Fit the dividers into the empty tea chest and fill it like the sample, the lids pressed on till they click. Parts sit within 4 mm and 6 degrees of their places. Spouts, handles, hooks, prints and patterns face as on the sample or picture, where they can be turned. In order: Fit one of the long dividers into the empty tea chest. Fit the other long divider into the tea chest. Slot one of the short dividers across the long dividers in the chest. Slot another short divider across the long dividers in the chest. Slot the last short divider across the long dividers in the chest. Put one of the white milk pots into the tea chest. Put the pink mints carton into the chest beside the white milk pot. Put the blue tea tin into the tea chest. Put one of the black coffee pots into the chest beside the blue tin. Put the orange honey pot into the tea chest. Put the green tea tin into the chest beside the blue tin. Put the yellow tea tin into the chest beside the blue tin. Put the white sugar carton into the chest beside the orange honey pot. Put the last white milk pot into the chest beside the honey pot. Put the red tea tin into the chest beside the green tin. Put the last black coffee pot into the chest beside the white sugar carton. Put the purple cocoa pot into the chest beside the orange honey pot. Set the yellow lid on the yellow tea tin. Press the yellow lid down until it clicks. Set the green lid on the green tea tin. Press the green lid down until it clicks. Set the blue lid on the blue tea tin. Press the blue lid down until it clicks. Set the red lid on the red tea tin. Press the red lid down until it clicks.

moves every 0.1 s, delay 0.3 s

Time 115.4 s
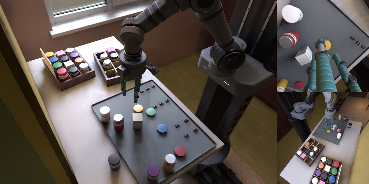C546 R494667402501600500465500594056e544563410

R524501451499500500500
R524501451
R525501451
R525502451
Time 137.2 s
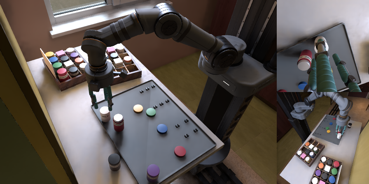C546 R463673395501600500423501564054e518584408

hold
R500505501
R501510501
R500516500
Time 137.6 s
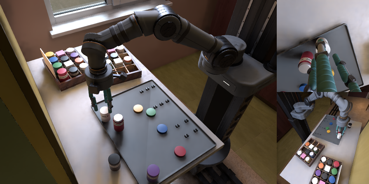C546 R463675394501600500424501565054e518585407

R499518499
R500516500
R500511500
R500505500
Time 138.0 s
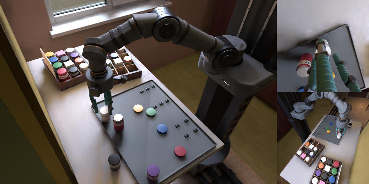C546 R463680394501600499424501565054e517587407

hold
hold
R500500500500500500485
hold
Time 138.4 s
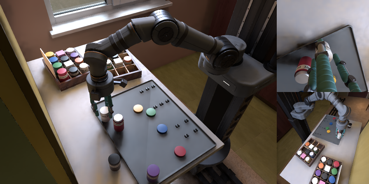C546 R463684394501600500424501565054e516589406

hold
hold
hold
hold
hold
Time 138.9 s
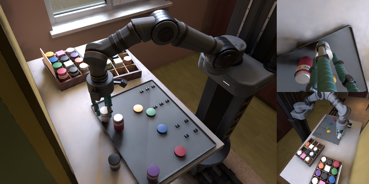C546 R463684394501600500424501565043e516589406

hold
R500491501
R501480502
R503467508
R506459517500501500500
R511461530500503500500
R515470541500505500500
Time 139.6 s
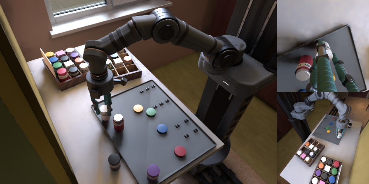C546 R463680394501600500424501565043e517587407

R517480547500505499500
R518487550501505499500
R518493552501505499500
R519496553500506499500e514490523
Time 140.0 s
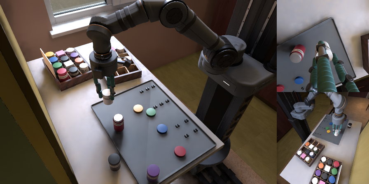C546 R467665406500600499426500568043e524575414

R519498553500506499500
R520500552501505499500
R519501552501505499500
R519501552500506499500
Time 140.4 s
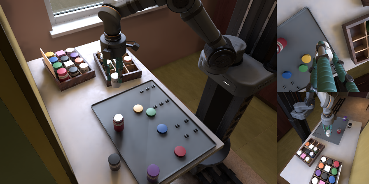C546 R474661428500600499432501573043e531569424

R518503552500506500500
R518505551501505500500
R517510547501505499500
R514514539500504499500
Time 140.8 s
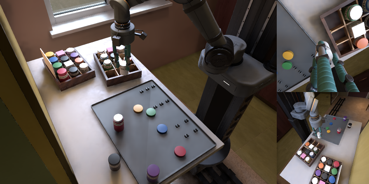C546 R482661447501600499437502578043e535565434

R508517522
R502517508501501500500
R500511500
hold
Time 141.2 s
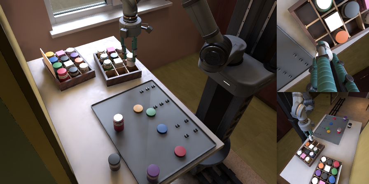C546 R490665469501600498444502583043e536566445

hold
hold
R500507499
R500515499499500500500
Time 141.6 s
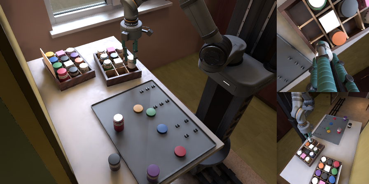C546 R490670471501600499444502583043e535567446

R500522500
R499524501
R500520500
R500513499
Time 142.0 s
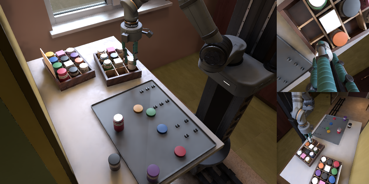C546 R490673471501600498444502583043e534568447

R501506500
hold
hold
R500500500
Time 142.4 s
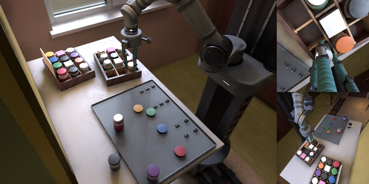C546 R490681471501600498444503583043e531572449

hold
hold
hold
R500500500500500500510
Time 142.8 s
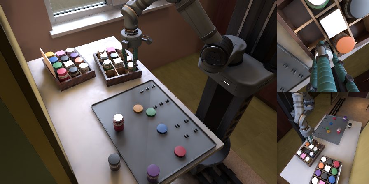C546 R490682471501600498444502583043e531572449

R500500500500500500508
hold
hold
R500497500
R500488500
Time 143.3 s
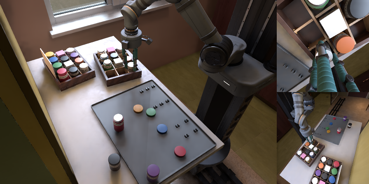C546 R490682471501600498444502583047e531572449

R500480499500500500505
R500474495
R498476485
R495483467
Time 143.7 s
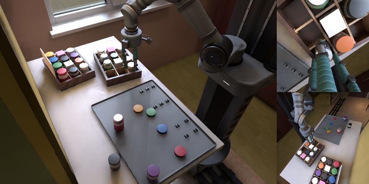C546 R490680471501600498444502583051e532571448

R493491452
R493495445
R493497445500501500500
R493498444500501500500
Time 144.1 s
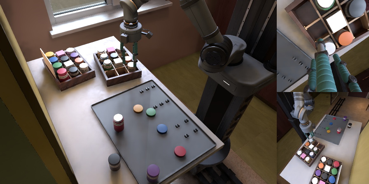C546 R490671467500600498445502583056e535567443

R492499443
R492500442500500500500
R492500444500501500500
R493500444
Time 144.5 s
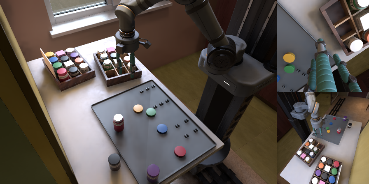C546 R486668441501600499445501584056e536566430

R493501443
R492501443
R492502444
R493503446499501501500
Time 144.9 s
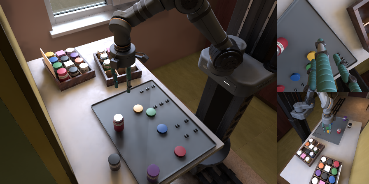C546 R483668417502600500446501584056e535568417

R494504451
R495506463
R496506478e497511488
R498503492e500506495
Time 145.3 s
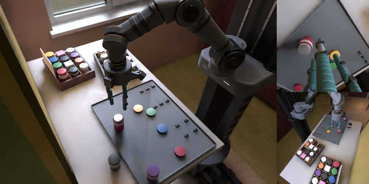C546 R480669393501600500447501585056e532573405

hold
R500500501500500500500
hold
hold
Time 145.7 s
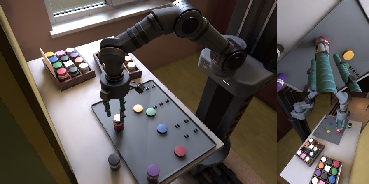C546 R478671382501600500447501585056e531577399

R500506500
R500514500
R499522500
R499526500
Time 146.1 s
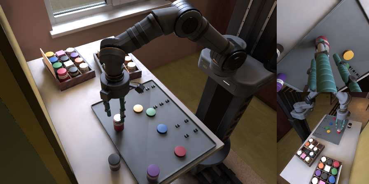C546 R478671382501600500447501585056e531578399

R500522500
R500515500
R500507500
hold
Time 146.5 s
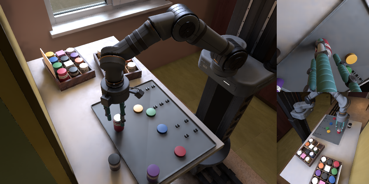C546 R478680382501600500447501585056e529581398

hold
R500499500500500500485
hold
hold
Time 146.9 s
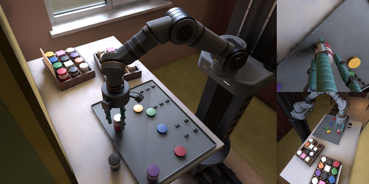C546 R478684382501600500447501585056e528583398

hold
hold
hold
R500492500
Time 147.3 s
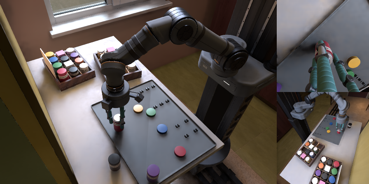C546 R478684382501600500447501585045e528583398

R500482501
R500468504
R499459510500499500500
R496458522500498500500
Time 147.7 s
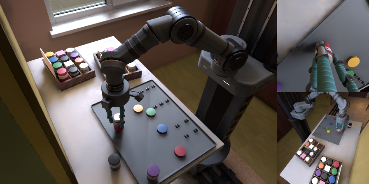C546 R478681382501600500447501585044e528582398

R494464533500498500500
R492474543500497499500
R491481548500496499500
R491489549500496499500
